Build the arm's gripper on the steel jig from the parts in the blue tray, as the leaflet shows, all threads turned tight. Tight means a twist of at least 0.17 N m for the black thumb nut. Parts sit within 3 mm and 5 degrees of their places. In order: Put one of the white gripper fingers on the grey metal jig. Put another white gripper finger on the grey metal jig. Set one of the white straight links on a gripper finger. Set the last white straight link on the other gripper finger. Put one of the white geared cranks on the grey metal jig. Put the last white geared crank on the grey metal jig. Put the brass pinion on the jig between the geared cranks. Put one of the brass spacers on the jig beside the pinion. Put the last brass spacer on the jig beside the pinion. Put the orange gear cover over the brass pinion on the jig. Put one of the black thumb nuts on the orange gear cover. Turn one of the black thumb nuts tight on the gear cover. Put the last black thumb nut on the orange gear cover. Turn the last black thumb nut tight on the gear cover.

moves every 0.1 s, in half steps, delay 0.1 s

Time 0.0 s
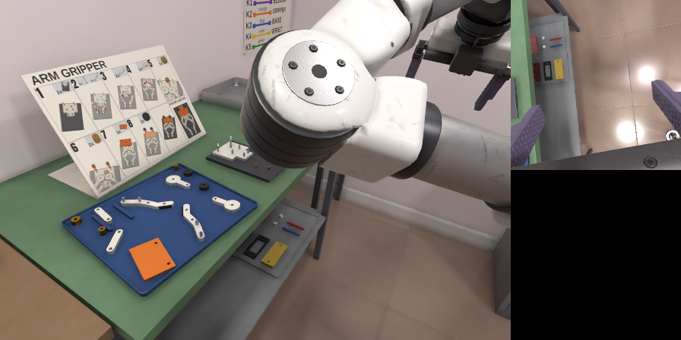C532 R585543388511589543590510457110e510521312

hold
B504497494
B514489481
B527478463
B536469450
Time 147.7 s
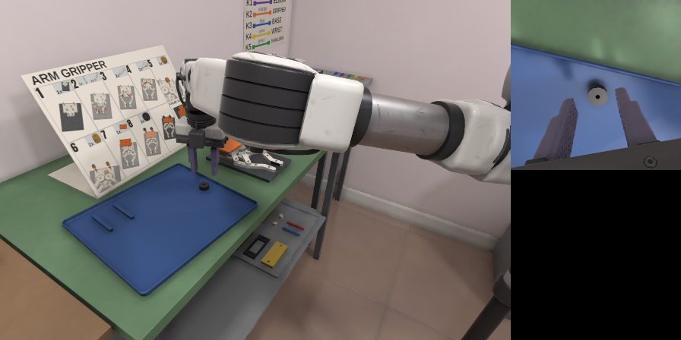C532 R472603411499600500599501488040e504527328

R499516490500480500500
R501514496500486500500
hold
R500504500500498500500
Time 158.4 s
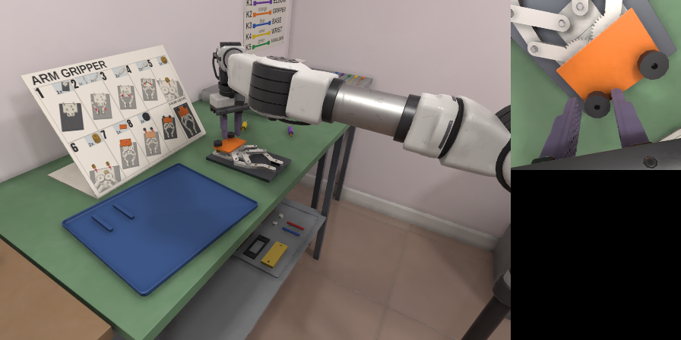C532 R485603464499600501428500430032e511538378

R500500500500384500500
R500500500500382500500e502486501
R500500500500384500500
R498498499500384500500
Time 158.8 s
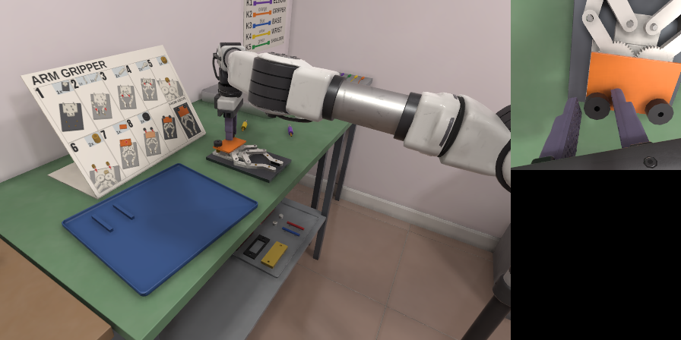C532 R484603465499600501501501400032e511536378

R500500500500384500500
R497500501500382500500
R500500500500384500500
R500498500500384500500
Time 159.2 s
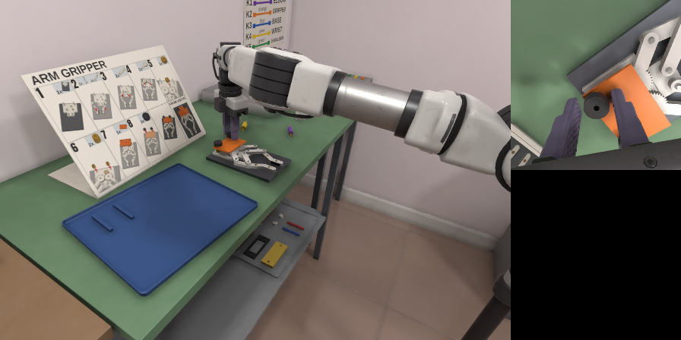C532 R484603464499600501573501432032e511535378

R500500500500384500500
R500500500500384500500
R500500500500384500500
R500500500500384500500
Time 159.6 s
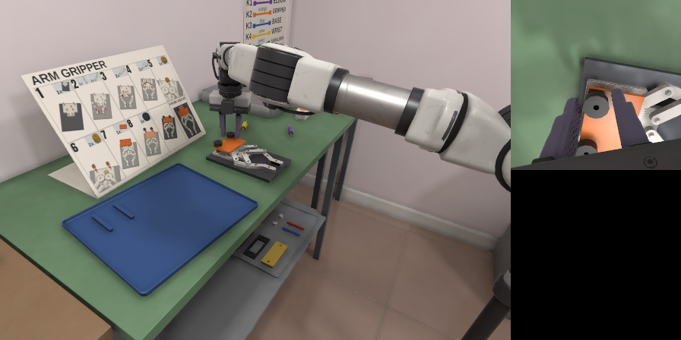C532 R484603464499600501600501506032e512533379

R500500500500382500500
R500500500500382500500
R500498500500384500500
R500500500500384500500
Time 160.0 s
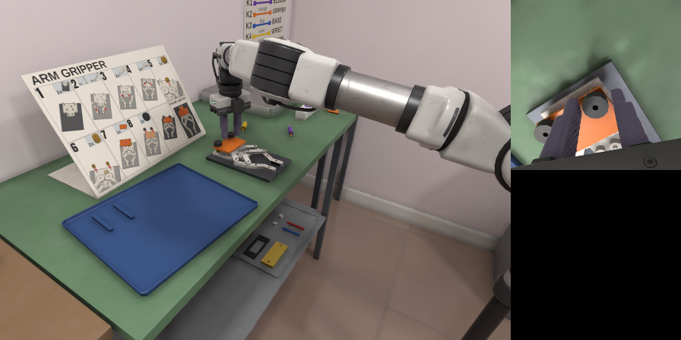C532 R484603464499600501564500577032e512532379

R500500500500384500500
R500500500500384500500
R498500499500384500500
R500498500500384500500
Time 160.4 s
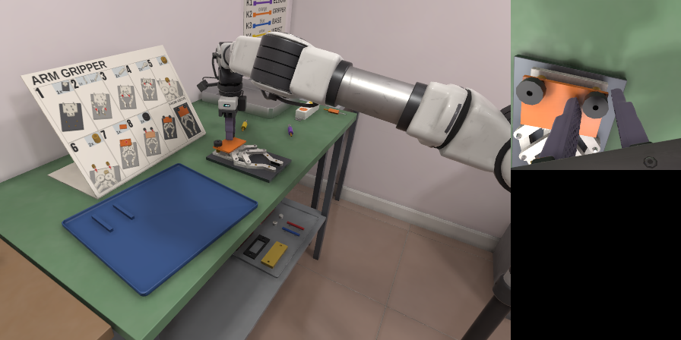C532 R484603465500600501489499599032e512530379

R500500500500382500500
R500500500500382500500
R498500499498390499500
R499498502500430500500
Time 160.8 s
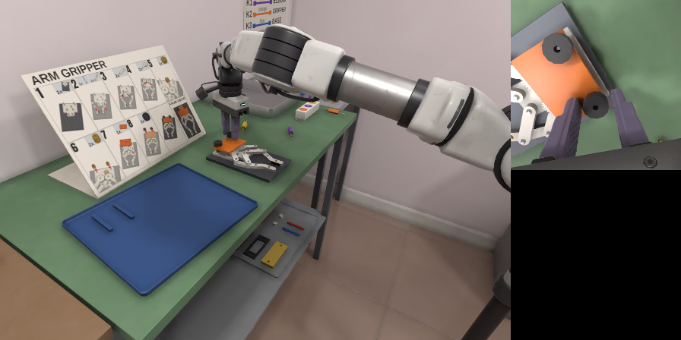C532 R484603464500600501421499561032e513527380

R500500500500470500500
hold
R500500500500500500468
hold
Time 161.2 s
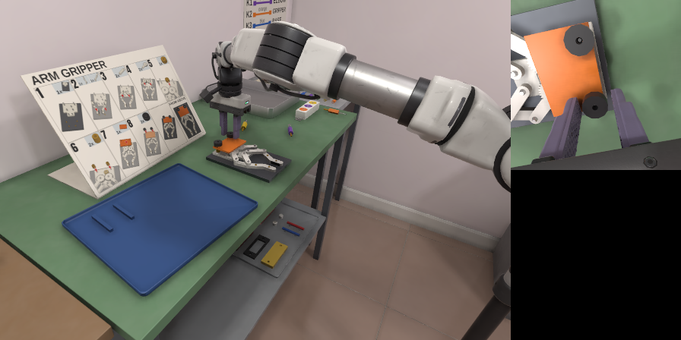C532 R484603464499600501414499550032e513527380

hold
hold
hold
hold
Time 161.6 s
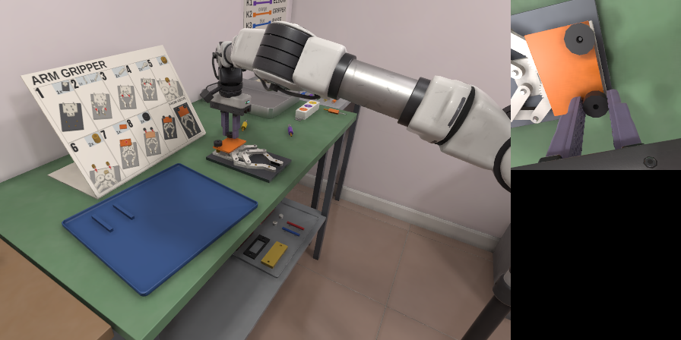C532 R484603464499600501414499551024e513527380

hold
hold
R497500501500546500500
R497500501500590500500
R497500501500616500500
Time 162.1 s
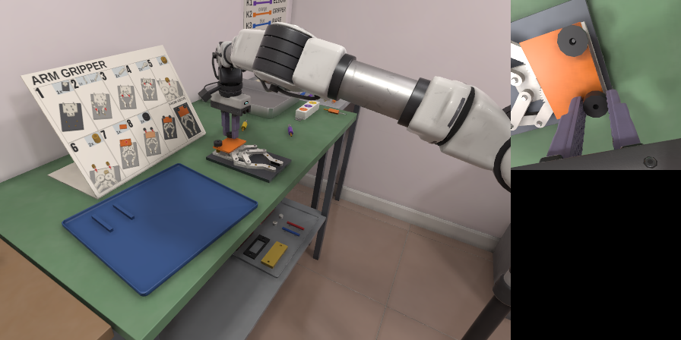C532 R484603464500600501432499573023e513528380

R499500502500618500500
R499500502500618500500
R499500502502618501500
R498500503502618501500
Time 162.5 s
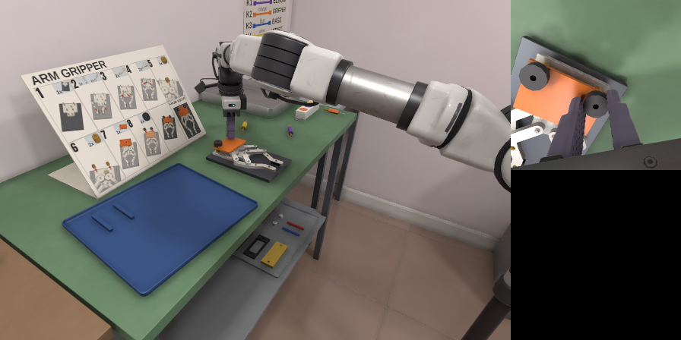C532 R484603464499600501506499600023e512530379

R498500503500618500500
R498500503500616500500
R498502503503618499500
R498502503503618499500
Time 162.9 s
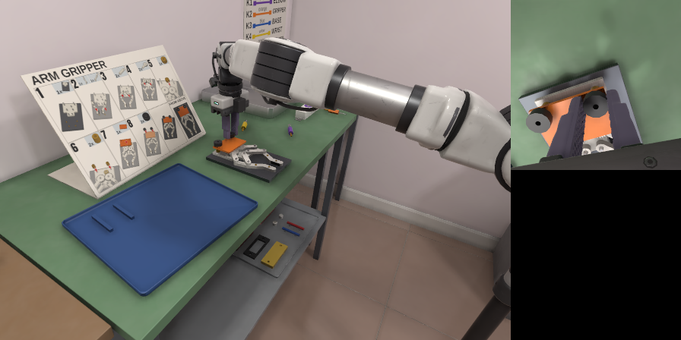C532 R484603464500600500576500565023e512533379

R498502503503618499500
R499502504503616499500
R499502504503618499500
R499502504500618500500
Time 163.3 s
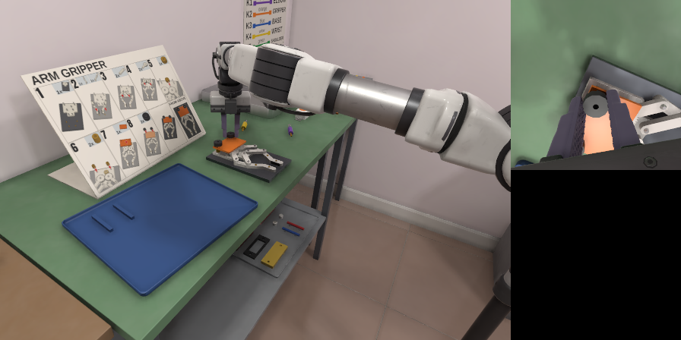C532 R484603464499600501599501489023e511534378

R499502504500618500500
R501502503501618498500
R501502503503618499500
R501502503503618499500
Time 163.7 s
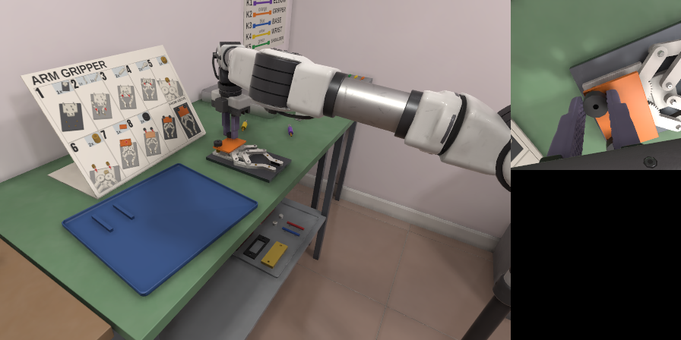C532 R484603464499600500561501420023e511536378

R501502503500618500500
R501502503500618500500
R501502503501618498500
R501502503501618498500
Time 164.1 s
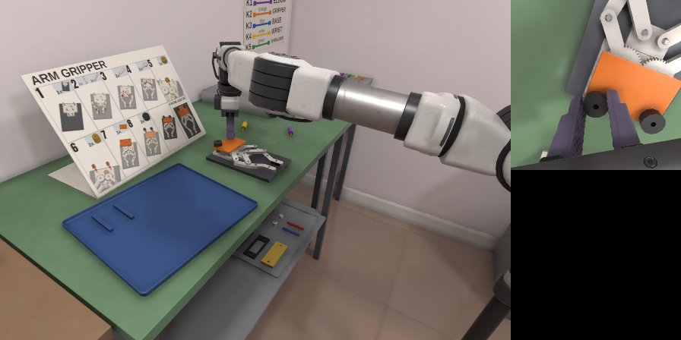C532 R484603464500600500484500401023e511537378

R501502503502616501500
R501502503502616501500
R501502503503610499510
R501502503500574500509
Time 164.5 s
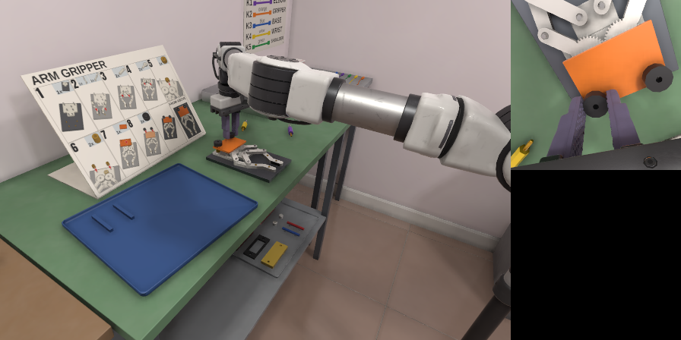C532 R484603464499600501419500442023e511539378

R501502503500532500500
hold
R498500499
hold
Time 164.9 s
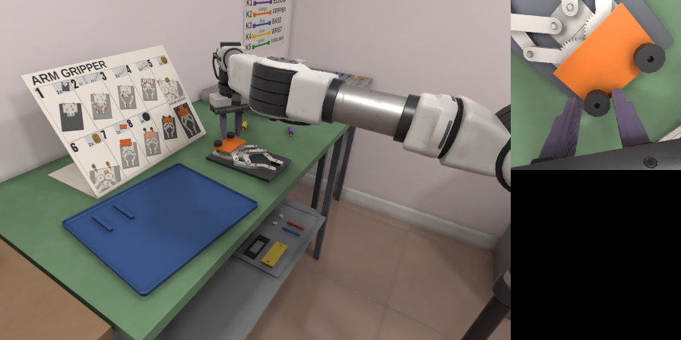C532 R484603465499600500411500454032e511539378

hold
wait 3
R500500500500454500500
R500500500500410500500
R500500500500386500500e502486501
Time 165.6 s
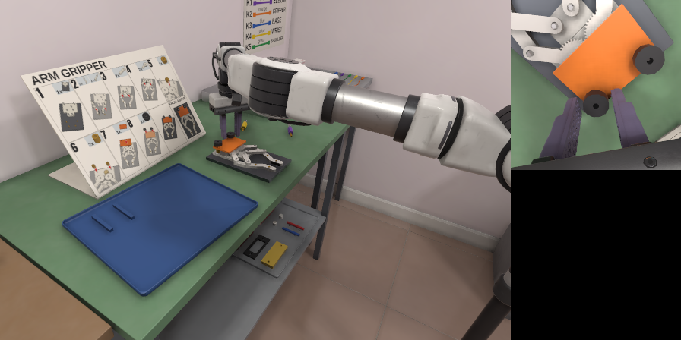C532 R484603465499600501422500437032e511539378

R500500500500384500500
R500498500500382500500
R502498501500382500500
R500500500500382500500
